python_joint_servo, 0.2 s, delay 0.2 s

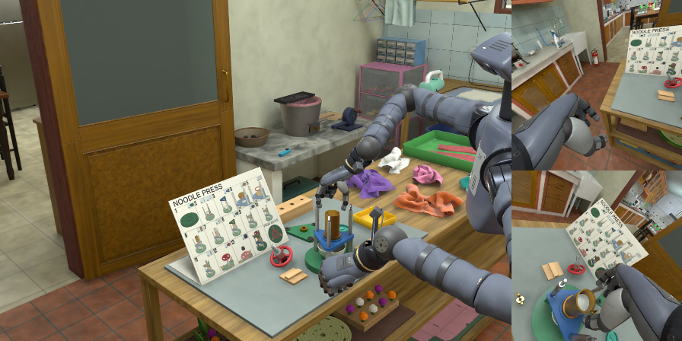R joints 96 49 -111 121 45 -67 88, 515 -167 218, 1 1 -100, 100 -2 1, 39, tips 15 10 124, 15 84 126, 6 43 74, -10 40 65, -21 39 59. L joints -18 73 10 130 58 -52 58, 441 301 234, 7 -42 -91, -99 -17 0, 15, tips 15 -26 124, 15 -68 125, 7 -43 74, -10 -40 66, -22 -39 59. Torso joints 786. Base. Camera 317 1412 978, 25 -89 -37, -97 -26 -3
right.servo_j([1.668, 0.848, -1.939, 2.117, 0.783, -1.167, 1.540])
right.gripper.move(0.039)
right.move_thumb(0.015, 0.010, 0.124)
right.move_index(0.015, 0.084, 0.126)
right.move_middle(0.006, 0.043, 0.074)
right.move_ring(-0.010, 0.040, 0.065)
right.move_little(-0.021, 0.039, 0.059)
left.servo_j([-0.321, 1.269, 0.178, 2.276, 1.011, -0.915, 1.015])
left.gripper.move(0.015)
left.move_thumb(0.015, -0.026, 0.124)
left.move_index(0.015, -0.068, 0.125)
left.move_middle(0.007, -0.043, 0.074)
left.move_ring(-0.010, -0.040, 0.066)
left.move_little(-0.022, -0.039, 0.059)
torso.move(0.786)
base.move(0.000, 0.000, 0.000)

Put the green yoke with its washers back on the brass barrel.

right.servo_j([1.720, 0.966, -1.920, 1.954, 0.941, -1.038, 1.252])
right.move_middle(0.006, 0.043, 0.073)
right.move_ring(-0.010, 0.041, 0.067)
right.move_little(-0.021, 0.040, 0.059)
left.servo_j([-0.318, 1.269, 0.178, 2.275, 1.013, -0.916, 1.015])
left.move_middle(0.007, -0.044, 0.074)
left.move_little(-0.021, -0.039, 0.059)
torso.move(0.785)
